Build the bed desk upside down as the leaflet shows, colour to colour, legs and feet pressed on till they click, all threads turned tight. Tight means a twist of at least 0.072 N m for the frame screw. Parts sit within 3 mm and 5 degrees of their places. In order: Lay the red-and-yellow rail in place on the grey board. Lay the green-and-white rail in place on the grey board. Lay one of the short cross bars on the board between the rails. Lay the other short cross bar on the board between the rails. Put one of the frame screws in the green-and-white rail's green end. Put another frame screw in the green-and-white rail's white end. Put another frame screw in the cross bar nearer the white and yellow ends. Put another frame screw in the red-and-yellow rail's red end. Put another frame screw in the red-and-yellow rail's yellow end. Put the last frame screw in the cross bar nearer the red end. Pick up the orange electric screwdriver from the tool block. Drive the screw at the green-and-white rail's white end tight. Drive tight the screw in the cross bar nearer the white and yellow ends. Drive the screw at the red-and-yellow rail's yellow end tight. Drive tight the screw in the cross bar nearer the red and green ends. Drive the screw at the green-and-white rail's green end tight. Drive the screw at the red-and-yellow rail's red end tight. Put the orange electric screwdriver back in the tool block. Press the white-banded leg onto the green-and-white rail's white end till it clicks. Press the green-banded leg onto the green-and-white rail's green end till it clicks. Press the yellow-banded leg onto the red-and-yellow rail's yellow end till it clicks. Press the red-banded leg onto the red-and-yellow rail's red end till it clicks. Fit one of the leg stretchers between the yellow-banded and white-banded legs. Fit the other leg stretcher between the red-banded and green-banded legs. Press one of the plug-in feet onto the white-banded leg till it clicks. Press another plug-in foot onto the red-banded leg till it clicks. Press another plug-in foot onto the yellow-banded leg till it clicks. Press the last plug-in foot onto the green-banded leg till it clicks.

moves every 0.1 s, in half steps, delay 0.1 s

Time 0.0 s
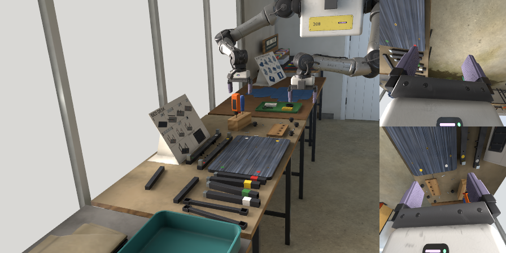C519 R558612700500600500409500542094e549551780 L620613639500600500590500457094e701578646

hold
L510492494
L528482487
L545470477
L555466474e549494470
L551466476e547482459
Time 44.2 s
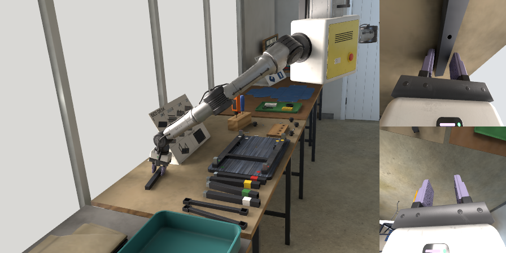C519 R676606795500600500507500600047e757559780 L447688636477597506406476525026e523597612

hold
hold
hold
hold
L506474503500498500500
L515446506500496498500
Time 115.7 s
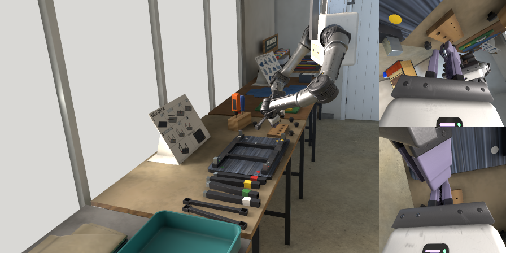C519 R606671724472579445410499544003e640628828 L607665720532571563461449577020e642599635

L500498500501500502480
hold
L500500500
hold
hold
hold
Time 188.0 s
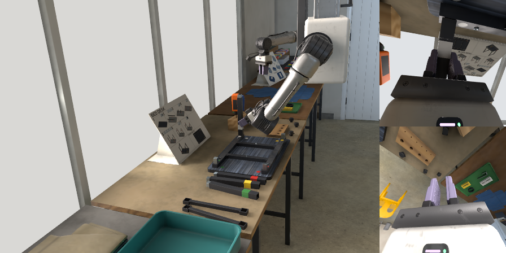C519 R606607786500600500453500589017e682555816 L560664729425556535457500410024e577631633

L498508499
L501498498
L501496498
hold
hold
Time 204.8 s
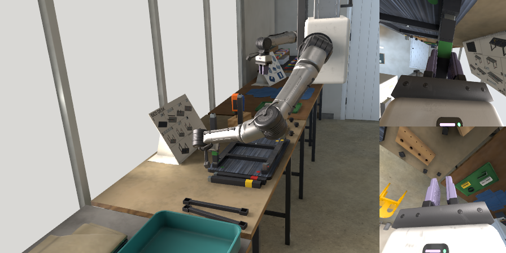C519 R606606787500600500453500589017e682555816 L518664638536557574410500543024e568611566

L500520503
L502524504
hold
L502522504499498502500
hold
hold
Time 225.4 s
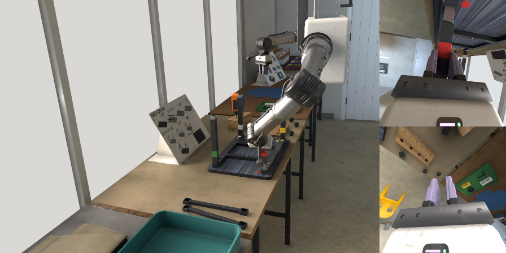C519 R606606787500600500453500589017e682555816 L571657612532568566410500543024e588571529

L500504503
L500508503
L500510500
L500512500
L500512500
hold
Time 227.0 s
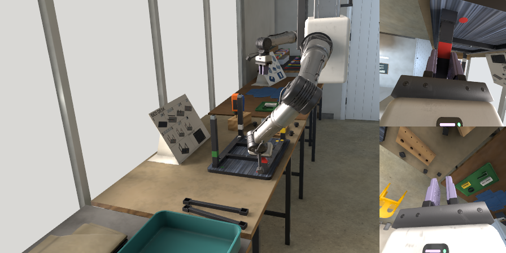C519 R606607786500600500453500589017e682555816 L572665612532567567410500544024e586577531

hold
hold
L502510501
L500498500
L498496499
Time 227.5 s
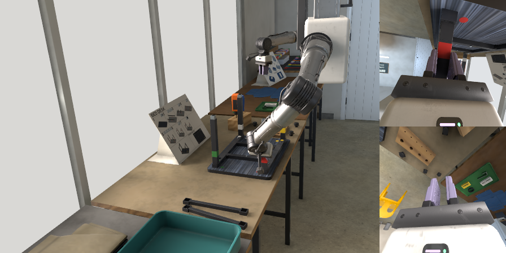C519 R606607787500600500454500589017e682555816 L572665612533567567410500544024e586577531

L498494499
hold
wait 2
L498498499497498500520
L498500499
hold
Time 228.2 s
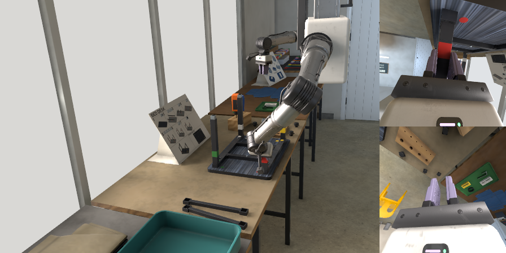C519 R606606786500600500453500589017e682555816 L572665612532567567410500544026e586577531

hold
L501502498499500502500
hold
hold
L489480478
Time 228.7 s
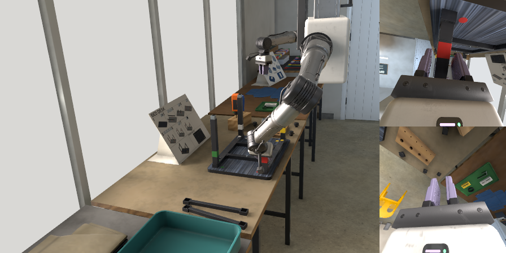C519 R606606787500600500453500589017e682555816 L572665612532568566410500543044e587576531

L475464457497496497490
L451472433482482491500
L433498421467468484500
L420518415455454479500
L415530411451444478500
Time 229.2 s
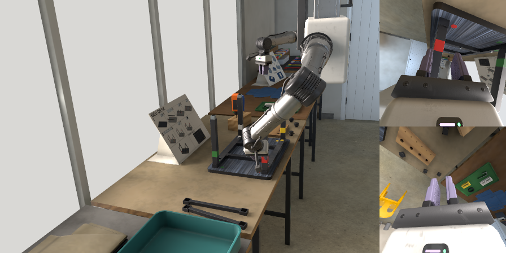C519 R606606786500600500453500589017e682555816 L561661597528575560405513528034e588568528

L413534410449438480500
L411536410450436483500
L412534411452434487500
L414534413453434491500
L415532411455432495500
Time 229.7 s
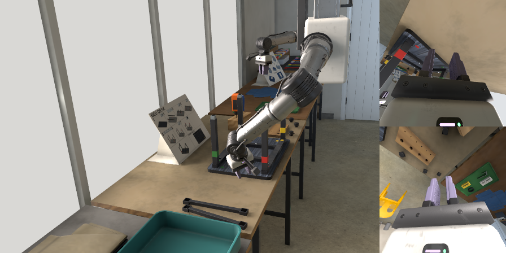C519 R606606787500600500453500589017e682555816 L538669574515593534411527464034e584572531

L414532413457430499500
L420528420462436503500
L431524432468444505500e474524523
L450518450477458507500e478516518
L466514465482470506500
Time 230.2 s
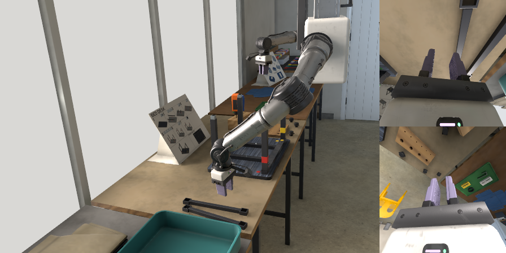C519 R606606787500600500453500589017e682555816 L519676554503600507446507416034e578578536

L479510478489482504500
L486506489493488502500
L492502494
hold
hold
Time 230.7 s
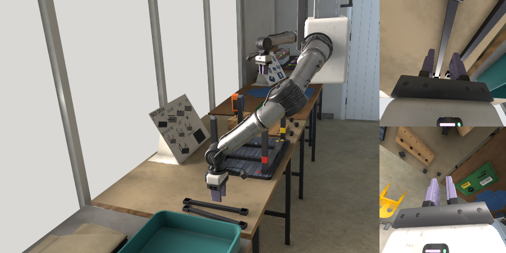C519 R606606787500600500453500589017e682555816 L514678549500600500457500410034e577580538

hold
hold
L500526500
L500550500
L500560503
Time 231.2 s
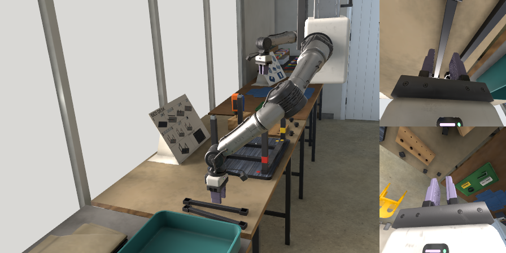C519 R606607786500600500453500589017e682555816 L514683549500600500457500410034e576584540

L500548503
L500528500
hold
hold
L500500500500500500466
L500500500
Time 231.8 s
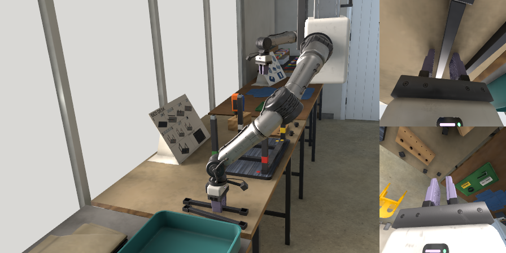C519 R606606786500600500453500589017e682555816 L514689549500600500457500410034e574588542

hold
hold
hold
hold
hold
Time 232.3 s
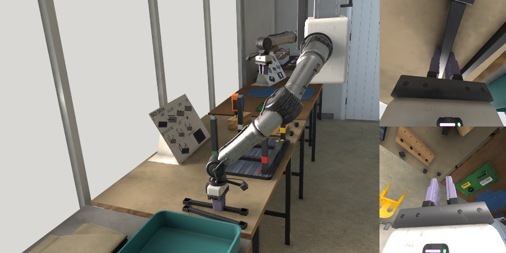C519 R606606787500600500453500589017e682555816 L514690549500600500457500410015e574588542

hold
L500470503500502500500
L504440514502508501500
L517426542503528500500
L534432576504548498500
L546440606505562497500
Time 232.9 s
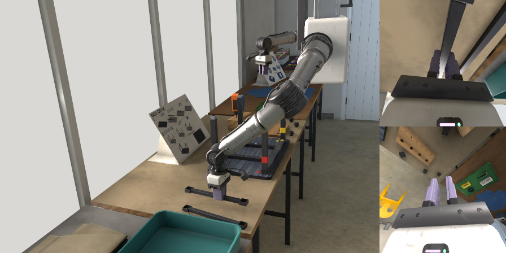C519 R606607786500600500453500589017e682555816 L518677558500600501441501419015e578579536

L549446614507568498500
L551450615507572498500
L550450617506572499500
L548450618507570501500e487494507
L546452622507570501500
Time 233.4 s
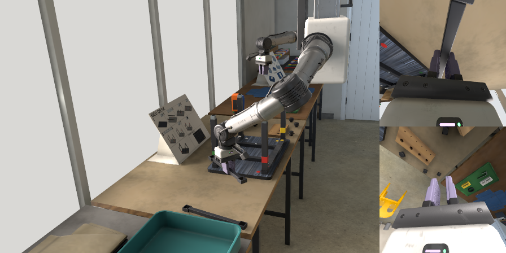C519 R606606787500600500453500589017e682555816 L531663588503600505405504469015e578575535

L544454620507568501500
L543454622507568501500
L542454621509566502500
L542454621509564502500
L542454621507564503500
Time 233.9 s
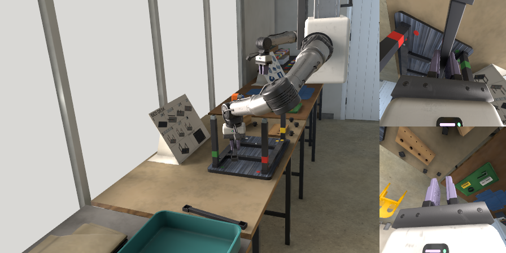C519 R606607786500600500453500589017e682555816 L542651619505599509404503529015e570580543

L542456621507564503500e443530565
L542456621507564503500e437528575
L543454619507564503500
L543452619509562505500
L546452619508562506500
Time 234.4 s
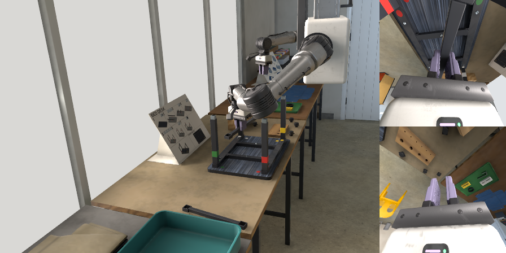C519 R606606786500600500453500589017e682555816 L552639649507599511435496576015e554588563

L547452617508562506500
L548450616508560506500
L547446614508558506500
L548446613505558507500
L549446614505558507500
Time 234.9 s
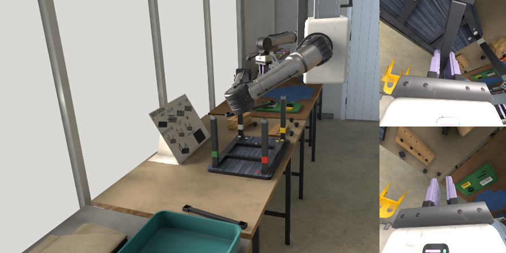C519 R606606786500600500453500589017e682555816 L565626679508599513485488598015e541590595

L551448613507556508500
L553454612507554508500
L555462614507550508500
L551474605505544507500
L545486590503536505500
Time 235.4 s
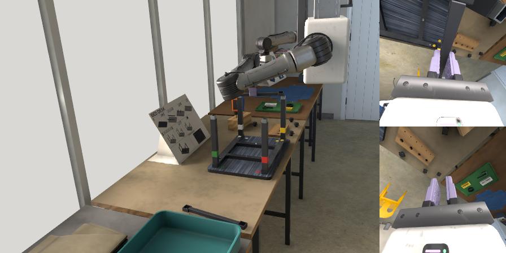C519 R606606787500600500453500589017e682555816 L578616708507599514532485594015e538584630

L531504561502524504500
L516520534502512501500
L504524514502504501500
L502520504
hold
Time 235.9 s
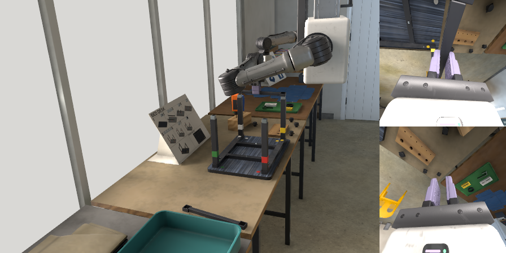C519 R606606786500600500453500589017e682555816 L583619718508599513543485589015e541585640

L498506499502500501500
L498504499
hold
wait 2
L496506499500500503500
hold
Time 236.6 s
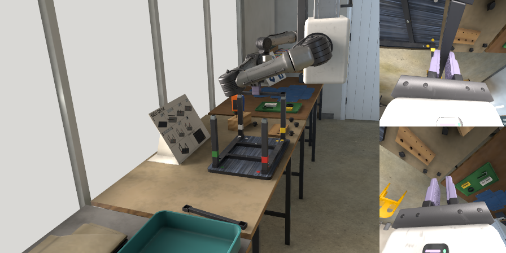C519 R606606787500600500453500589017e682555816 L583620718509599513543484589015e541585640

L497508497
L500506497
L503506497
L504508495
L507508495
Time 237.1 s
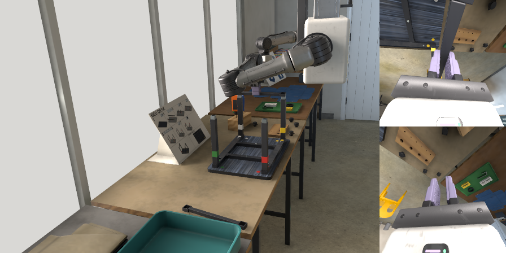C519 R606606787500600500453500589017e682555816 L583620717510599512543485589015e541586640

L503506500
L502506504
hold
L500508503502498504500
L500510503494498508500
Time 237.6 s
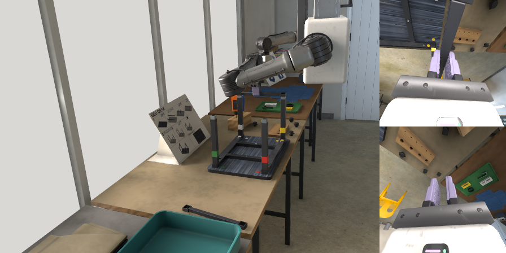C519 R606607786500600500453500589017e682555816 L583620718510599512543485589015e541586640

L499510502487498513500
L500510500483498515500
L500512500486498514500
hold
hold
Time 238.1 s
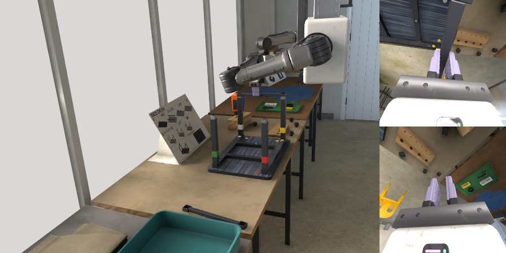C519 R606606787500600500453500589017e682555816 L583622718504600499544499590015e543583647

hold
L498496499506498502500
L498488499513498500500
L498486499515500497500
L497490497516500493500
L496494499513500493500
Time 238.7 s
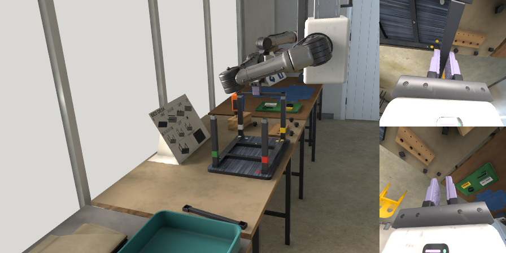C519 R606606786500600500453500589017e682555816 L583620718505600507544492590015e541584642

L497498497509500495500
L498498499505500497500
hold
hold
hold
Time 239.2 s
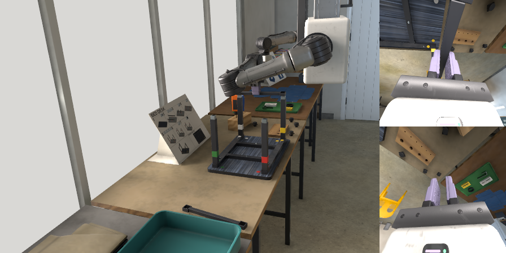C519 R606606787500600500453500589017e682555816 L582619717508599514543484589015e541585639

hold
L500502503500500503500
L500506503501500506500
L500506503
L500504500
L501506498
L504506498
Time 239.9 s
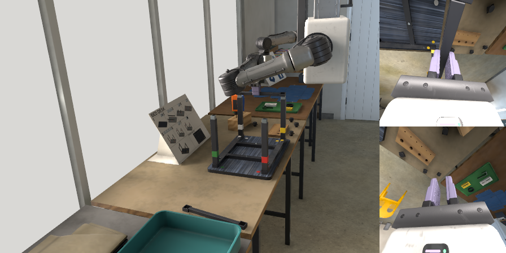C519 R606606787500600500453500589017e682555816 L582620718506599514543485589015e541585640

L507506498
L508506496
L507506501
L503506505
L502504504
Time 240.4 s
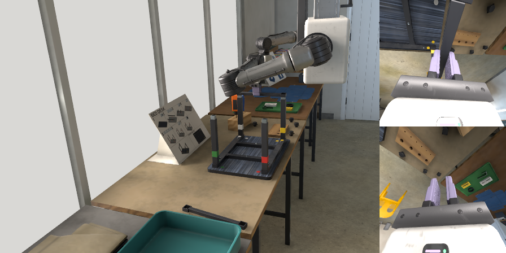C519 R606607786500600500453500589017e682555816 L583621718505599514543486589015e541585641

L502504504498500499500
L500506503492500504500
L500506503484500507500
L502506501482500509500
L500506500484500507500
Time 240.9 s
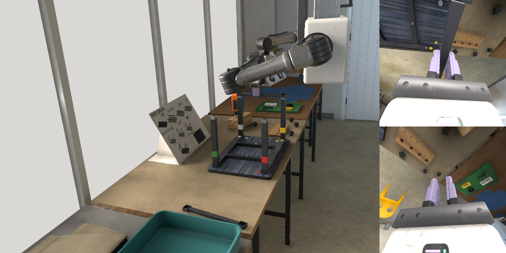C519 R606606786500600500453500589017e682555816 L583622718501600504544496590015e542583645

L500504500491500505500
hold
L500500500
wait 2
L500508500
L500516500
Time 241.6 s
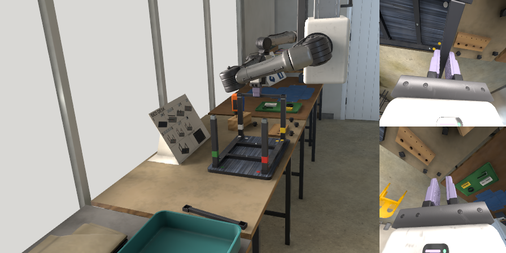C519 R606606787500600500453500589017e682555816 L583623718499600500544501590015e543583647

hold
L500504500
hold
hold
L500504500500500500515
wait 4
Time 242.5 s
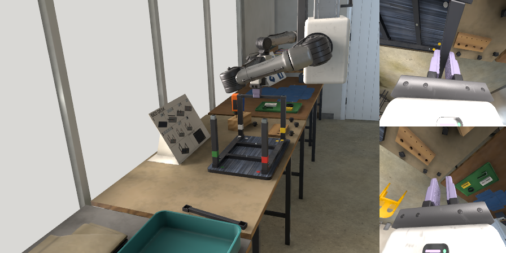C519 R606607787500600500453500589017e682555816 L583624718499600500544501590019e543584647

hold
hold
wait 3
L496474492500498500504
L489454478500492500500
L471466443500476500500
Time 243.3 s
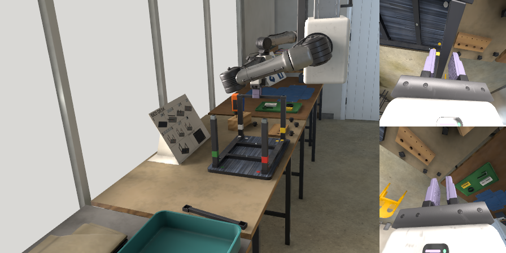C519 R606606787500600500453500589017e682555816 L583621717499600500543500590030e542581646

L455498410500460500500
L445522386498452499500
L445532384500452497500
L445540386501452498500
L447544388500450500500
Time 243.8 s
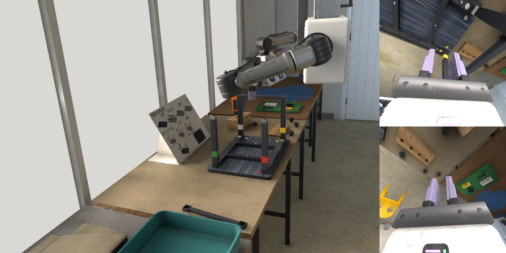C519 R606606787500600500453500589017e682555816 L571623692500600500508500600034e537585614

L447546388498450499500
L448546389498450499500
L449546387500450500500
L451544386500450500500
L452542384500450500500
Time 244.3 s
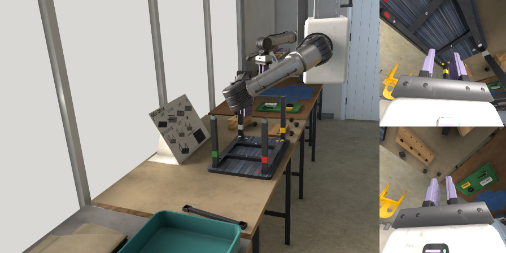C519 R606606787500600500453500589017e682555816 L557635663500600501463500593034e545588579

L453542386500450500500
L453542386500448500500
L453540383498446499500
L454538381497446500500
L456538382499446502500
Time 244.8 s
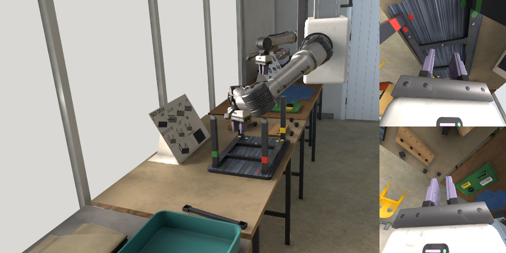C519 R606606787500600500453500589017e682555816 L545646633501600500425500566034e561583552

L457540381500446500500
L457538381500446500500
L457538381500444500500
L459538382500444500500
L459538382500444500500
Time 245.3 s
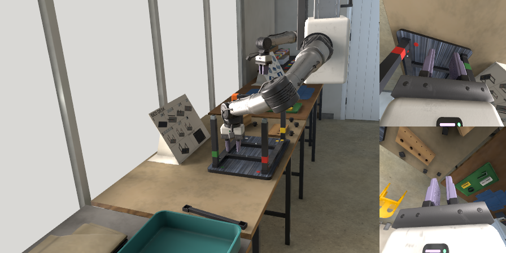C519 R606606787500600500453500589017e682555816 L534656602501600501403501522034e574575538

L459538382499444502500e526476477
L460538381499444502500e517482485
L460538381499442502500
L460538381500442500500
L460538381500442500500
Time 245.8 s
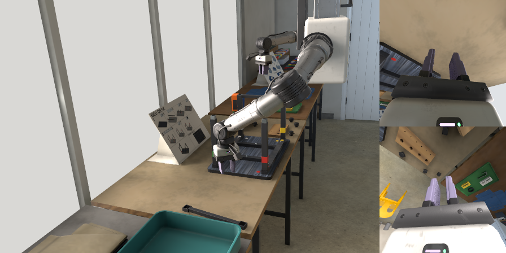C519 R606607786500600500453500589017e682555816 L524666571500600500404500472034e579572534

L460538381500442500500
L463538383499442502500
L467534394499446502500
L470528409499454502500
L477522433500466500500
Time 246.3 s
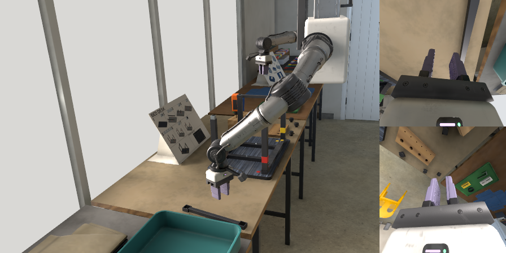C519 R606606786500600500453500589017e682555816 L515675541500600501430500429034e577577536

L485516455500476500500
L491510472498486499500
L495506483498490499500
L496504492
hold
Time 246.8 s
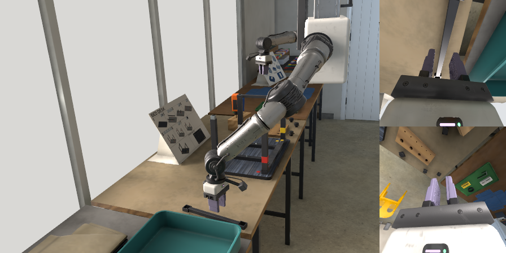C519 R606606787500600500453500589017e682555816 L512678532500600500444500417034e575581539

hold
hold
hold
L499524502
L499548502
L500558503
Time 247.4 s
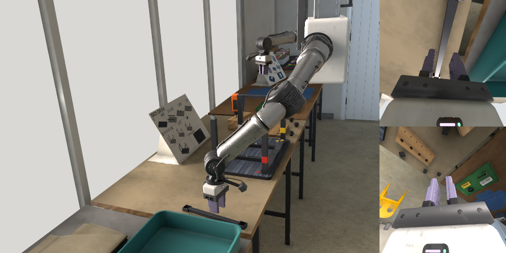C519 R606607786500600500453500589017e682555816 L511681531500600500443500417034e574585541

L502548501e486532527
L501528498
hold
hold
L500500500500500500466
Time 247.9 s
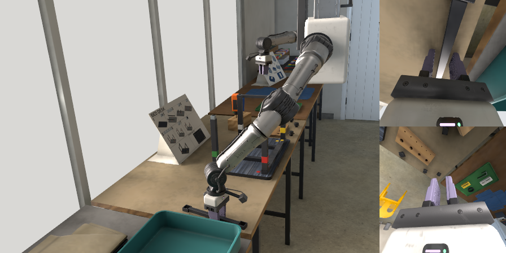C519 R606606786500600500453500589017e682555816 L512689532500600500443500418034e572590545

hold
hold
hold
hold
hold
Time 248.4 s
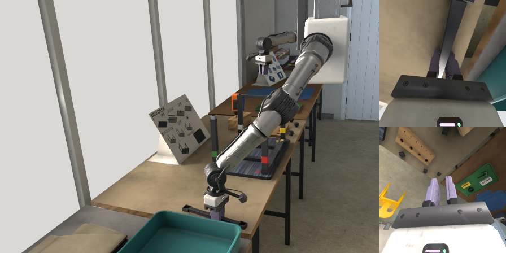C519 R606606787500600500453500589017e682555816 L511690532500600500443500418015e572590545

hold
hold
L500470503500502500500
L502440510500508500500
L506418531504528498500
L513414557510550498500
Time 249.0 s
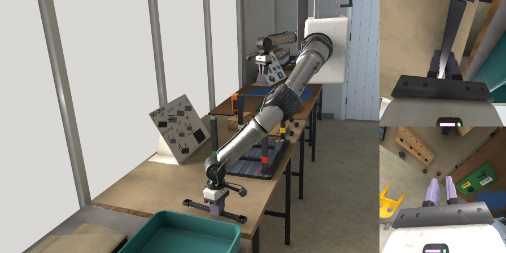C519 R606607786500600500453500589017e682555816 L512680534500600501437501423015e575581539

L517414581513566497500
L521416592514574498500
L520416596516576500500
L522416597516576500500
L522416597516578503500
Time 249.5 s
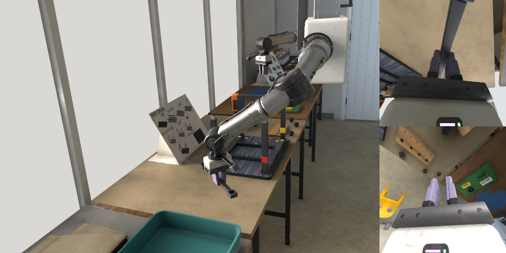C519 R606606787500600500453500589017e682555816 L517658557505599510403507475015e581568532

L523414598516578505500
L523416598516578505500
L523418596515578507500
L522422594515578510500
L524424591514576511500
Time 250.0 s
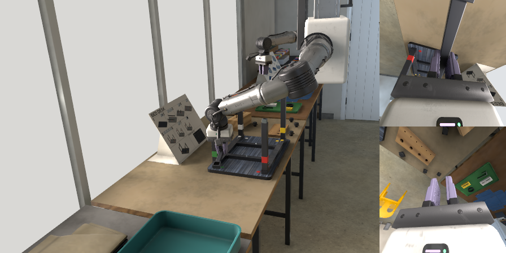C519 R606606787500600500453500589017e682555816 L523637581509598518410500544015e583563530

L527430591514576511500
L527436588513576513500
L526444585510576513500e477504512
L526450583509576515500e471504517
L529458579507576516500
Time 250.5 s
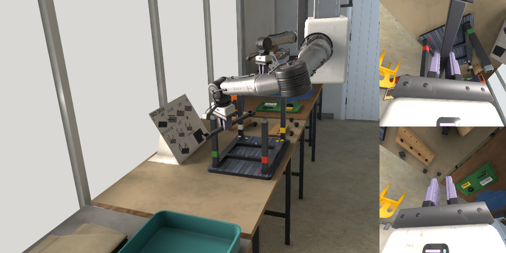C519 R606606787500600500453500589017e682555816 L530621604510597521458486590015e578563533

L531466576505576517500
L531474573502576517500
L529478569502574517500
L525488561500564516500
L521498550500554513500
